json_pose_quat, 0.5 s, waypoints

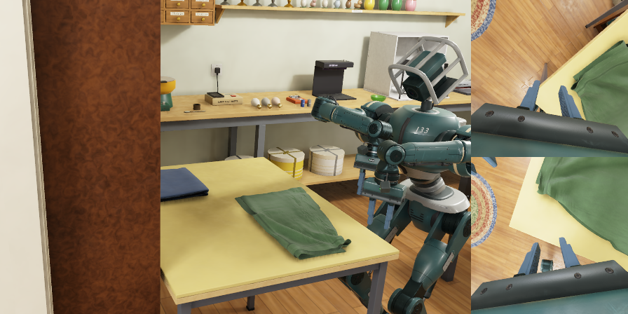R 452 114 928, 30 15 -94, 37 -93 -3, 38. L 588 276 923, 7 2 -100, 39 -92 1, 38. Base. Camera 1736 1118 1554, -56 -76 -32, -81 58 5
{"right": {"position": [0.452, 0.114, 0.928], "rotation": [0.047, -0.968, -0.185, -0.163], "gripper": 0.038}, "left": {"position": [0.588, 0.276, 0.923], "rotation": [0.002, -0.979, -0.199, -0.034], "gripper": 0.038}, "base": [0.000, 0.000, 0.000]}

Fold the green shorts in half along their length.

{"right": {"position": [0.443, 0.205, 0.919], "rotation": [0.061, -0.941, -0.268, -0.197], "gripper": 0.041}, "left": {"position": [0.558, 0.304, 0.912], "rotation": [0.002, -0.960, -0.279, -0.006], "gripper": 0.041}}
